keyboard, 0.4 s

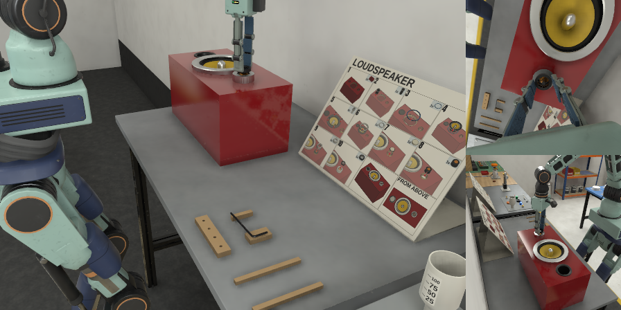R 28 297 1086, 0 100 0, 45 0 89, 41. Base. Camera 549, 0 47 88, 100 0 0

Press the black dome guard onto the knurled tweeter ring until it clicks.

> f6 x10
